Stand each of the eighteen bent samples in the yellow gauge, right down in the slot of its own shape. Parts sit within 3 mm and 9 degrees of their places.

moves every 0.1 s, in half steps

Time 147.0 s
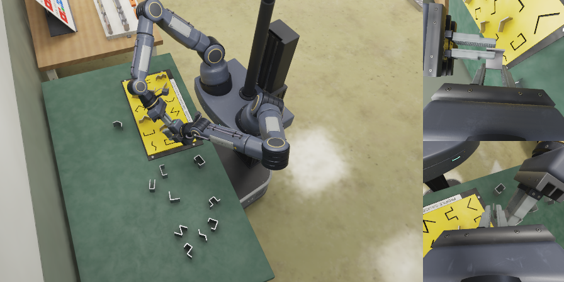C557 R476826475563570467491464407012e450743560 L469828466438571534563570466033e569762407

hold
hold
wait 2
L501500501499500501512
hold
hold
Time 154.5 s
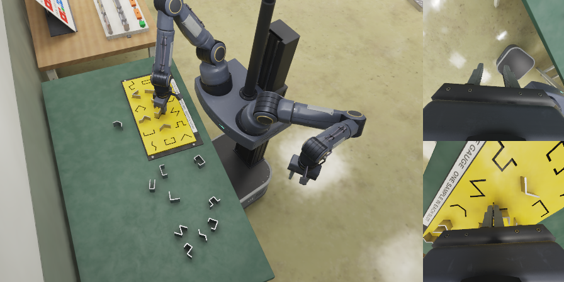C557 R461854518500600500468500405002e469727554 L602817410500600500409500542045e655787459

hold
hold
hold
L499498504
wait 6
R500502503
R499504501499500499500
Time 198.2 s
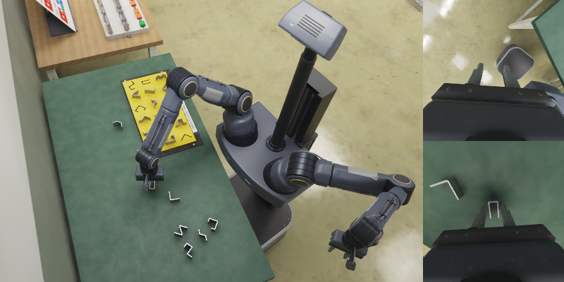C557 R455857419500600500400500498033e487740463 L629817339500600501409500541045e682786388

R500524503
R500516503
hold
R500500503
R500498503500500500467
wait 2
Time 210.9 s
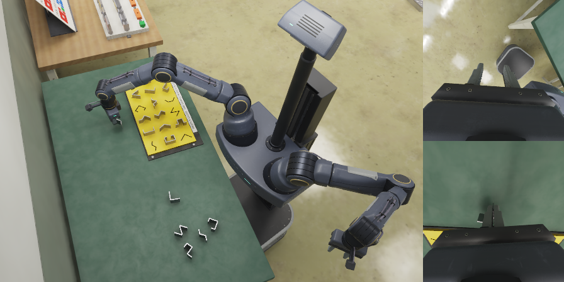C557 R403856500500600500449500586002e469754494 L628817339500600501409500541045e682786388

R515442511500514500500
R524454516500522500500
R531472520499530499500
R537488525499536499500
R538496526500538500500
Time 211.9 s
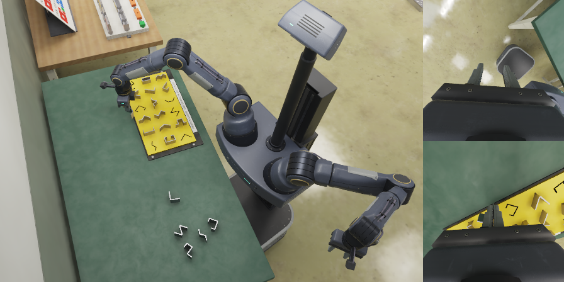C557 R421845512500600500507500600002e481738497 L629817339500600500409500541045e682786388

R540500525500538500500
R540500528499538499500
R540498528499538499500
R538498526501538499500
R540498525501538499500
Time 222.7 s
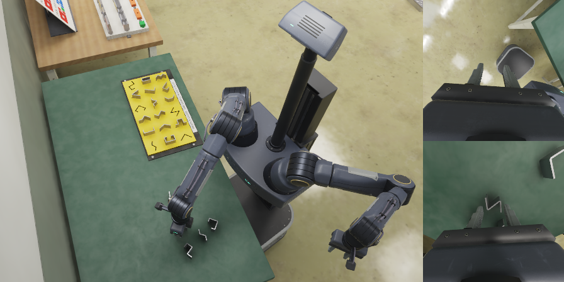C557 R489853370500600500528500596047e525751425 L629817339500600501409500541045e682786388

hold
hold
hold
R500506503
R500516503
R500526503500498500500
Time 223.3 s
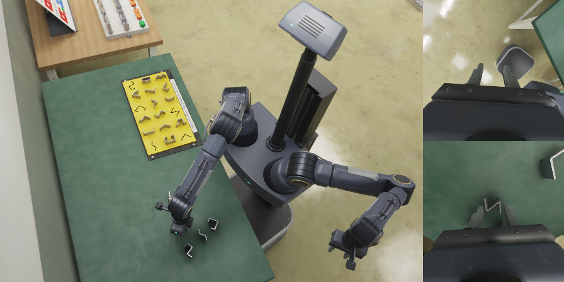C557 R489854371500600500528500596047e525751425 L629817339500600501409500541045e682786388

R500530503
R500524503
R500514503
R500506503
hold
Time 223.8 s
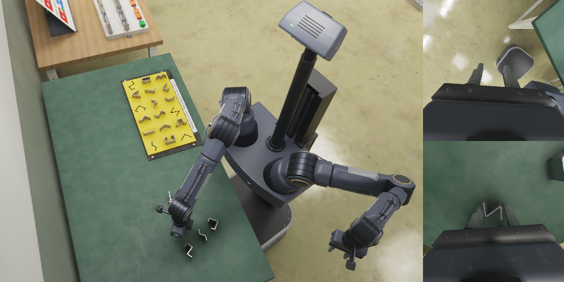C557 R489860371500600500527500596047e524755423 L629817339500600501409500541045e682786388

hold
R500498503500500500460
R500498503500500500460
R500498503500500500460
hold
R500498503500500500463
hold
R500496503
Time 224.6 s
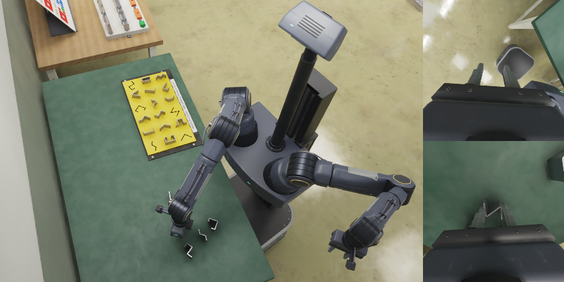C557 R489860371500600500527500596037e524755423 L629817339500600501409500541045e682786388

R500486503
R500472503
R499454504
R496440510499498501500
R489444530500492500500
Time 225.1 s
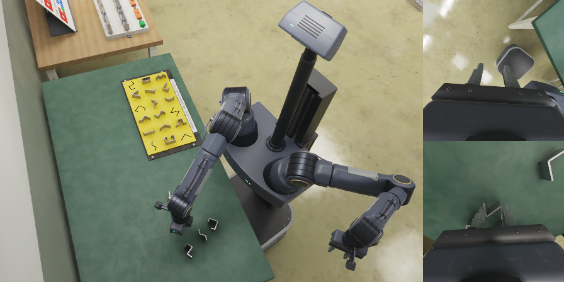C557 R488853371500600500527500596037e525749426 L629817339500600501409500541045e682786388

R480454552500484500500
R469472577500478500500
R463488595500472500500
R462496605500468500500
R465498608500468500500
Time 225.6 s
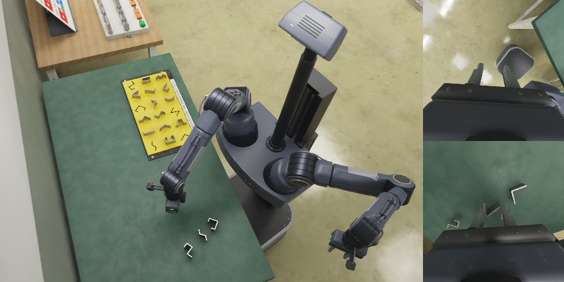C557 R481845390500600500508500600037e518736440 L629817339500600501409500541045e682786388

R468498611501470499500
R469498612501470499500
R472498609501468501500
R473498610501468501500
R478498614500468500500
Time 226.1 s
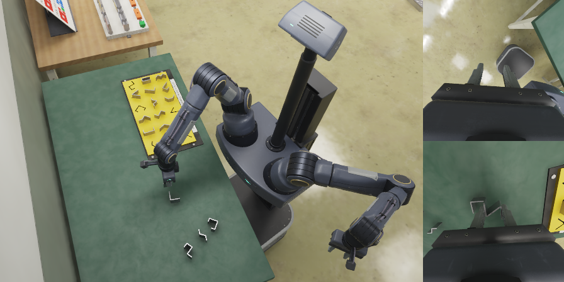C557 R472844422500600500475500597037e510727459 L629817339500600501409500541045e682787388

R481500614500468500500
R484500614500468500500
R486498611501470499500
R488498613503470500500
R492498614501468501500
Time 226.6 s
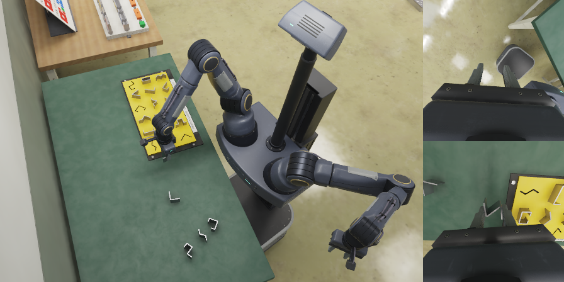C557 R468844453500600500447500585037e505722481 L629817339500600501409500541045e682787388

R495498616500468500500
R498500616500468500500
R501500616500468500500
R505500614501468501500
R508498614501468501500
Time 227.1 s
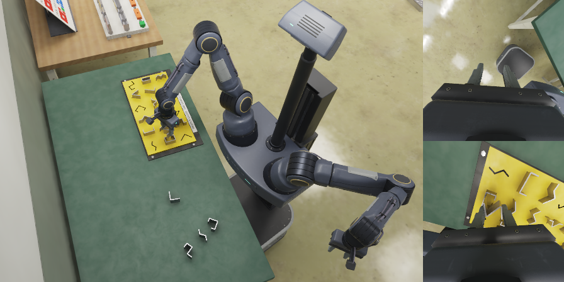C557 R468844482500600499426501567037e508720502 L629817339500600501409500541045e682787388

R509498610501468499500
R510500609501470499500
R511500604501472501500
R513502590501474501500
R512506573500478500500
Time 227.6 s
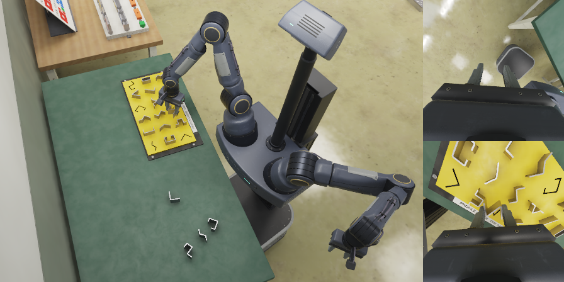C557 R472844511500600500410500544037e514720512 L629817340500600501409500541045e682787388

R509518556501484499500
R506528541501488499500
R504534522501492501500
R501534511
R500526506500498500500
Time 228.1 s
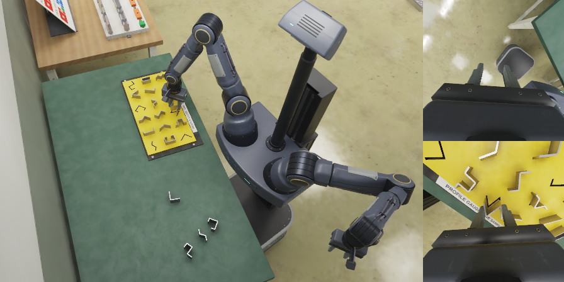C557 R474852522500600500405500532037e507723513 L629817340500600500409500541045e682787388

R500514503
R501506501
hold
hold
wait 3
R499500499
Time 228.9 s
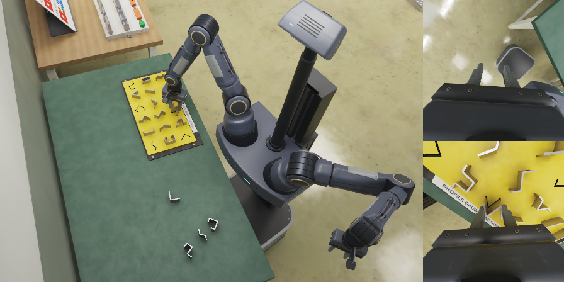C557 R474854523500600500405500532037e504724513 L629817340500600500409500541045e682787388

hold
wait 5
R500500500
R501504501
R501506501
R500508500
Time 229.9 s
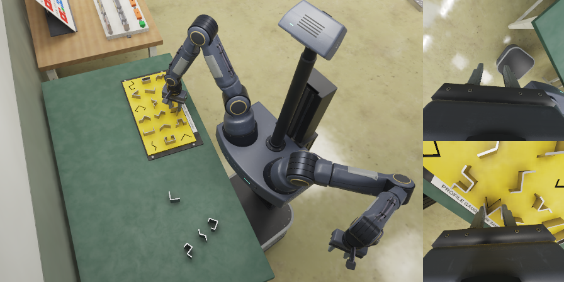C557 R474855523500600500405500532037e503725513 L629817340500600500409500541045e682787388

R500510500
R499510501
R500510500
R501510501
R501508501
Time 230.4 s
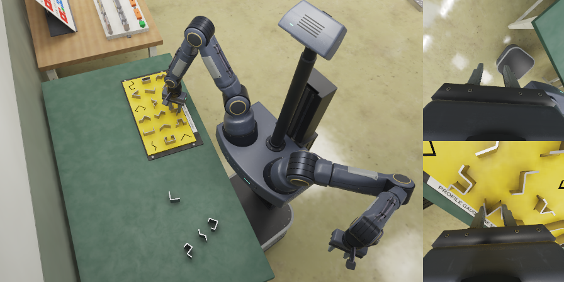C557 R474858523500600500405500532037e500726513 L629817340500600500409500541045e682787388

hold
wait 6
R500500500500500500511
hold
hold
hold
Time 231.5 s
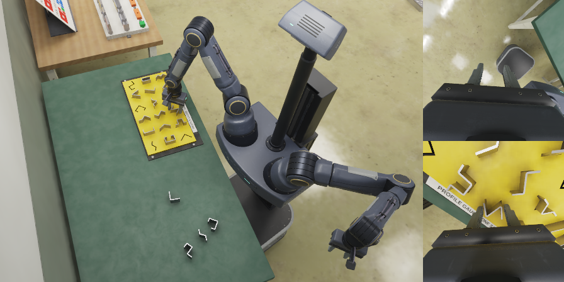C557 R474859523500600500405500532048e500727513 L629817340500600500409500541045e682787388

hold
R500490500
R500478500
R499462489
R494452473500498500465
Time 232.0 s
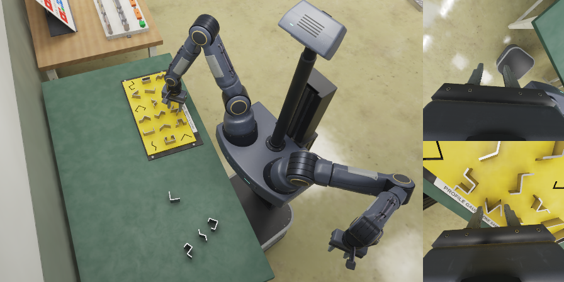C557 R474852521500600500405500532048e505724512 L629817340500600500409500541045e682787388

R491458447500496500500
R489470423500494500500
R486484404500490500500
R487494394500490500500
R491500390499490499500
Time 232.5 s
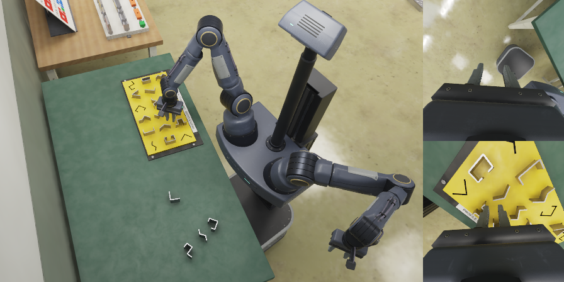C557 R470847497500600501403500524013e509721507 L629817339500600500409500541045e682787388

R496500391499490499500
R500500390499490501500
R501500391499490501500
R505500389499490499500
R508500389499490499500
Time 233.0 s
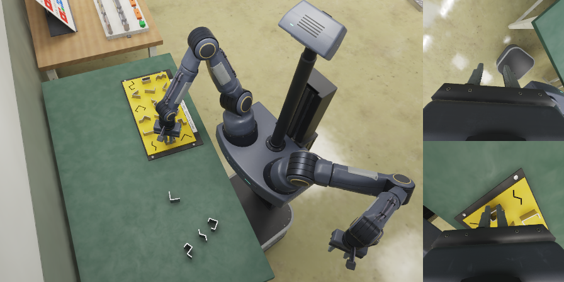C557 R470847466500600501401500515013e504722493 L629817339500600500409500541045e682787388

R513500393497490500500
R517498391499488501500
R520498397500490500500
R524500395499490499500
R526500397497490500500e508514432
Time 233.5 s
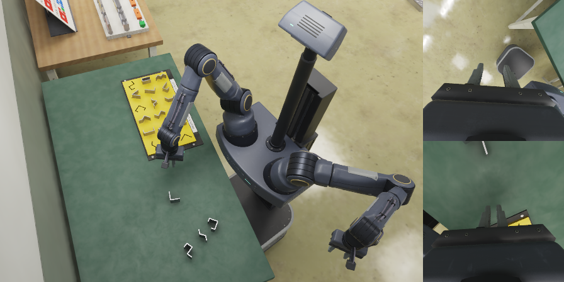C557 R475847436500600500400500505013e502725476 L629817339500600500409500541045e682787388

R531500396497490500500
R534498399500490500500
R540498399500490500500
R543500401499490499500
R544500406499488499500
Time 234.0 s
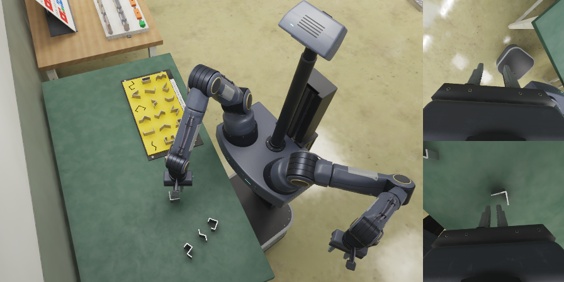C557 R486847407500600501400500495013e506730457 L629817339500600501409500541045e682787388

R547498405499488501500
R552498407499490501500
R556500408499490499500
R556500411499490499500
R559498413499490499500
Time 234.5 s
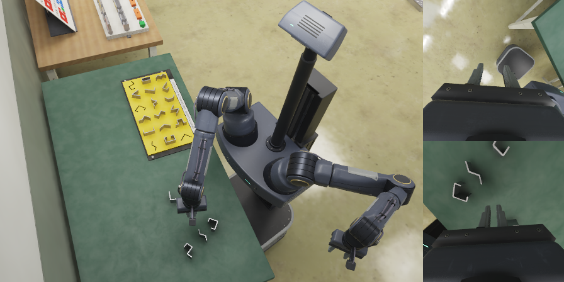C557 R500847381500600500401500485013e513738441 L629817339500600501409500541045e682786388

R559498419499490501500
R556500429499492501500
R546500442499494499500
R536504457499494499500
R525510472
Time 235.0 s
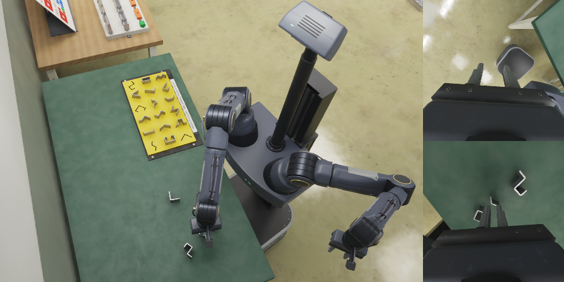C557 R513848364500600500402500478013e520746430 L629817339500600501409500541045e682786388

R516518482
R508524491500498500500
R505520497
R501512501
hold
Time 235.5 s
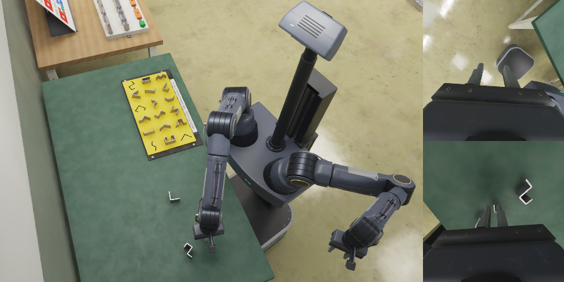C557 R514853361500600501403500477013e521750426 L629817339500600501409500541045e682786388

hold
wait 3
R502498504
hold
hold
R500506503
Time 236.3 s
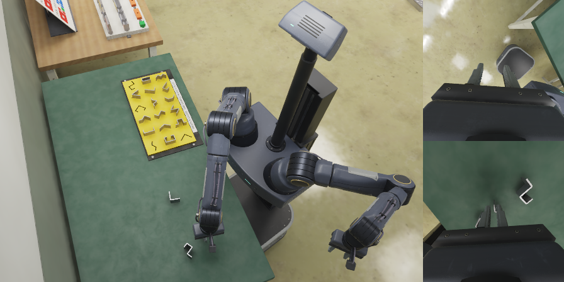C557 R515853362500600500403500477013e521750426 L629817339500600501409500541045e682786388

R499516504
R499526504
R500530503
R500524500
R500514503
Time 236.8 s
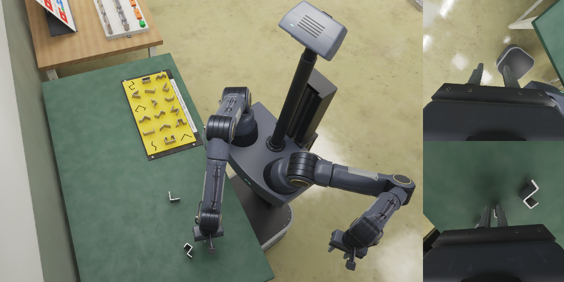C557 R514859362500600501403500477013e520754424 L629817339500600501409500541045e682786388

R500504503
R500500503
R500500503497500500487
Re508498500
R500498503500500500500
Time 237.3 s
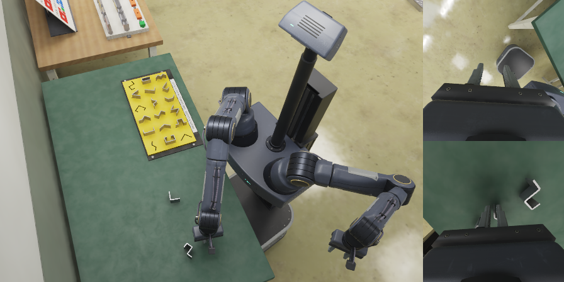C557 R514860362500600500403500477013e521754424 L629817339500600501409500541045e682787388

R501496501
hold
hold
hold
R500488503
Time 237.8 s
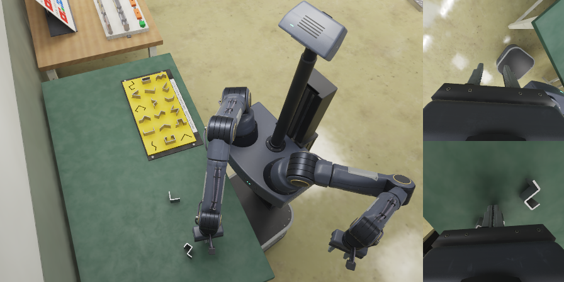C557 R515860362500600500403500477002e521754424 L629817339500600501409500541045e682787388

R500474503
R499456504
R496446510
R487444523500502500500
R478450542500504500500
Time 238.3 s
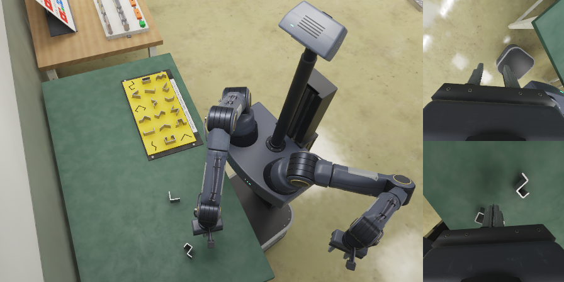C557 R513847365500600500402500478002e521747429 L629817339500600501409500541045e682787388

R465468563500504500500
R453486579500506500500
R448496591500506500500
R446498594501506501500
R446498594501506501500
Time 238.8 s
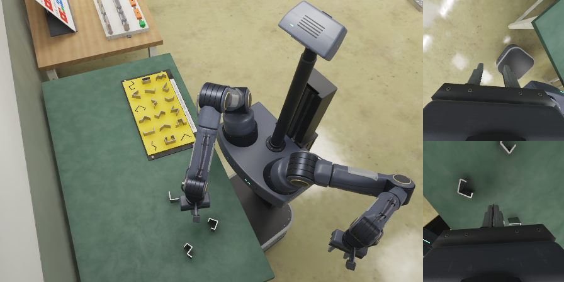C557 R501845385500600500401500483002e514735444 L629817339500600501409500541045e682787388

R448498593501508499500
R447498595501508499500
R446498594500506500500
R447498592500506500500
R446498594501506501500
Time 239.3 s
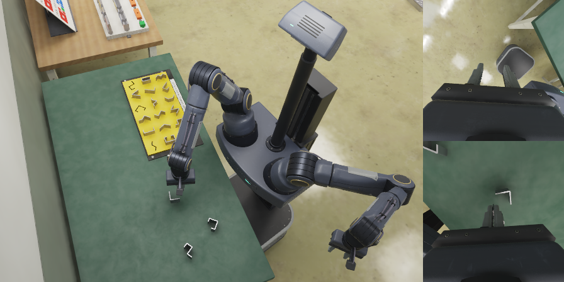C557 R485845413500600500400500490002e507728460 L629817339500600501409500541045e682787388

R447498595501506501500
R447498592500508500500e486486552
R446500594500508500500
R446500594500506500500
R446500596500506500500
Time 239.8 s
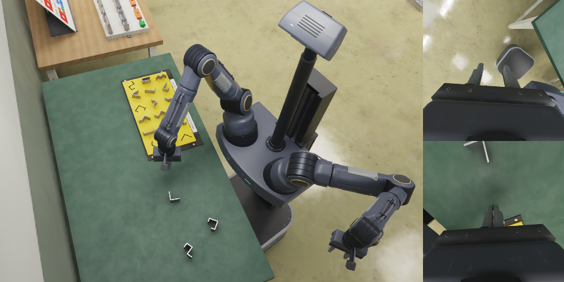C557 R471845438500600500400500496002e502725476 L629817339500600501409500541045e682787388

R448498593500506500500
R450498589501508501500
R452500583501506501500
R458504570500504500500
R466508556500504500500
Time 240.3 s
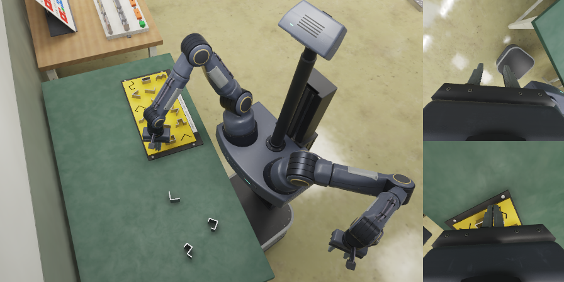C557 R459845460500600500400500502002e498725488 L629817339500600501409500541045e682787388

R475518542501504501500
R483528531
R491534519500502500500
R493532510
R497522506
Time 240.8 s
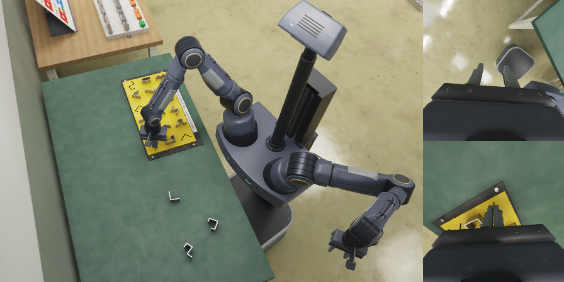C557 R455852466500600500400500504002e492729489 L629817339500600501409500541045e682787388

R500512503
R501504501
hold
hold
hold
hold
hold
R500500500
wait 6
R500500503
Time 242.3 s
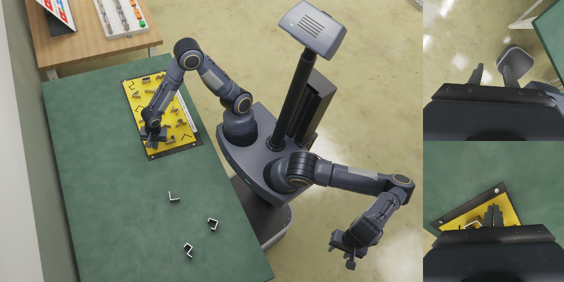C557 R455854466500600500400500504002e491730488 L629817339500600501409500541045e682787388

R500504503
R500506503
R500508503
R500510503
R500510500
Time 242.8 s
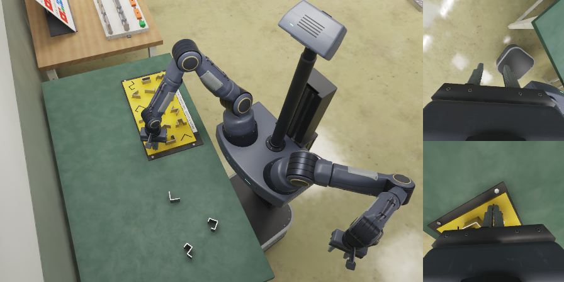C557 R455857466500600500400500504002e490731487 L629817339500600501409500541045e682787388

R500510500
R500510503
R500508503
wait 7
R501500501500500500511
hold
hold
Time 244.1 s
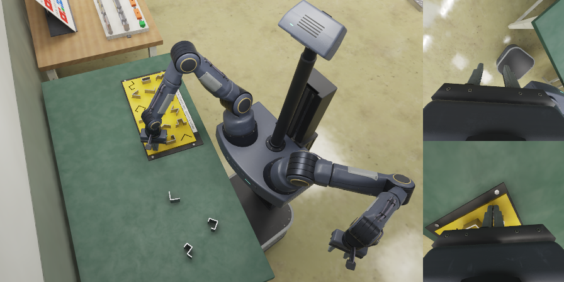C557 R455859466500600500400500504002e489732486 L629817339500600501409500541045e682787388

hold
hold
hold
R499498501
R499488501
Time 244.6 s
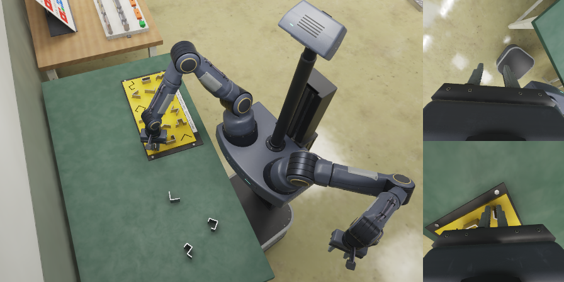C557 R455858466500600500400500504013e489732486 L629817339500600501409500541045e682787388

R501474499
R507460490
R511452475500496500500
R520458448500492500500
R528470423500490500500
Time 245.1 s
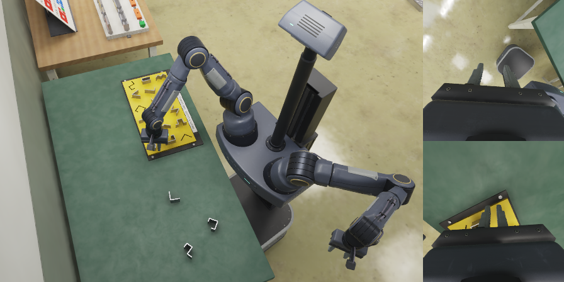C557 R457849460500600500400500501013e495727487 L629817339500600500409500541045e682787388

R535484407500490500500
R536494400500488500500
R537498396500488500500
R537500399499488499500
R537500402499488499500
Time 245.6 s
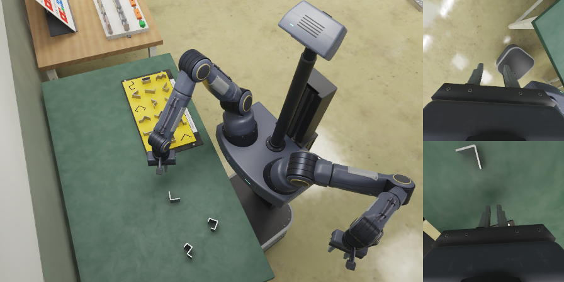C557 R467847432500600500401500490013e497728473 L629817339500600501409500541045e682787388

R536500403500488500500
R534500415499490501500
R526500432497492500500
R520504448499492499500
R514512464
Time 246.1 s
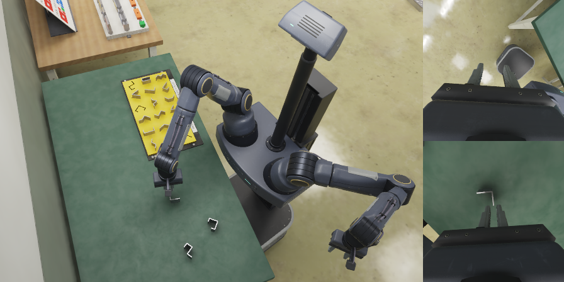C557 R474847410500600500402500481013e499733459 L629817339500600501409500541045e682787388

R509520478500496500500
R505524488
R501520496
R500512500
hold
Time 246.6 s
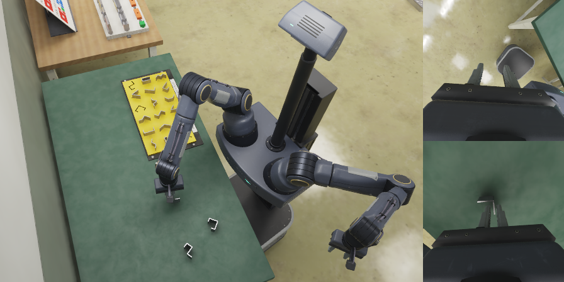C557 R475853406500600500402500479013e498736454 L629817339500600501409500541045e682787388

R500500503
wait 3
R500508503
R500518503
R500526503
R500528503
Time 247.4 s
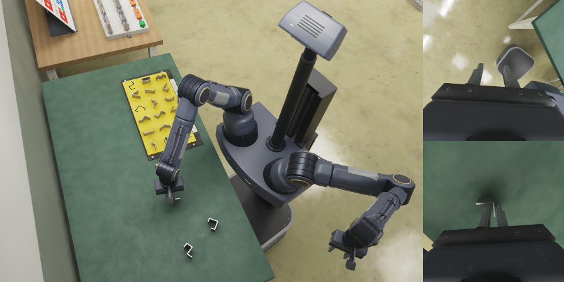C557 R475856406500600500402500479013e497738453 L629817339500600501409500541045e682787388

R500524503
R500516503
hold
hold
R500498503500500500487
hold
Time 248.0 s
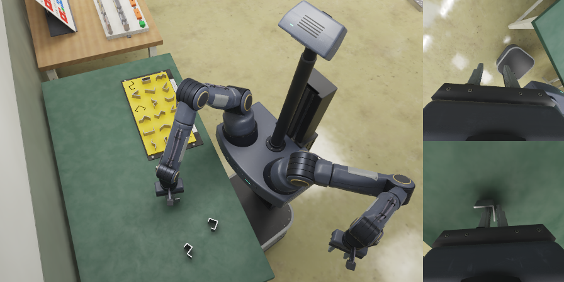C557 R475860407500600501402500479013e496740451 L629817339500600501409500541045e682787388

R501500501
hold
hold
R500498503
R500496503
R500486503e509490502
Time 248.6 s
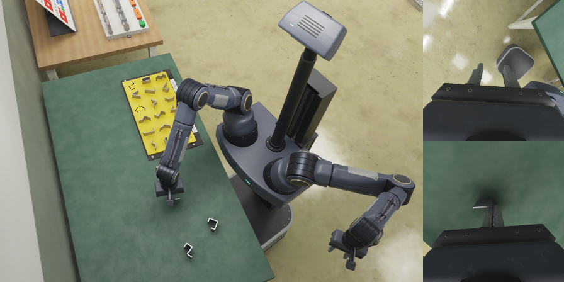C557 R475860407500600501402500479002e496740451 L629817339500600501409500541045e682787388

R500472503e513484509
R502454504497502500500
R500442508499506499500
R504444520500512500500
R506454529500520500500
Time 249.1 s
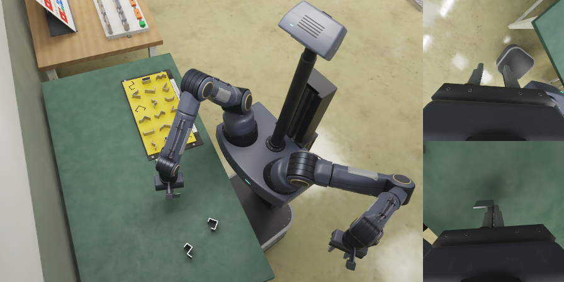C557 R476848408500600500401500484002e500733457 L629817339500600501409500541045e682787388

R506470541500530500500
R507488549500536500500
R508498551500538500500
R509498553500540500500
R509498553500538500500
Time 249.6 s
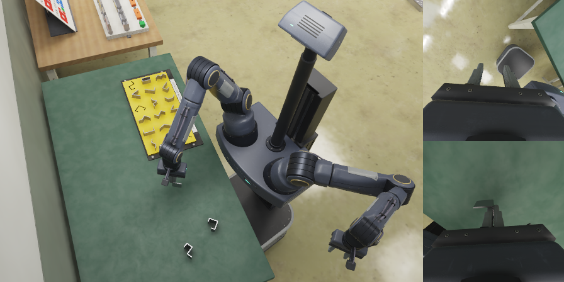C557 R478845421500600500401500517002e505727465 L629817339500600501409500541045e682787388

R510500552501538499500
R508500551501538499500
R507498552500536500500
R509498553500538500500
R511500553500540500500
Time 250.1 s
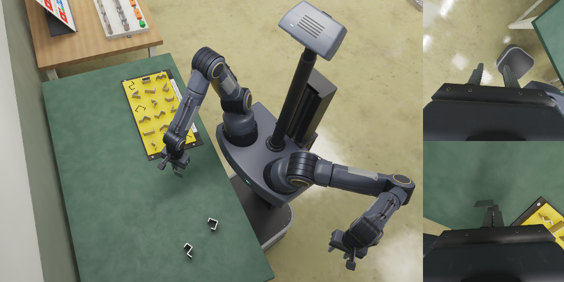C557 R481845434500600500414500551002e509723471 L629817339500600501409500541045e682787388

R510500552500538500500
R507498552500538500500
R507498552500538500500
R509500553500538500500
R508500551500538500500
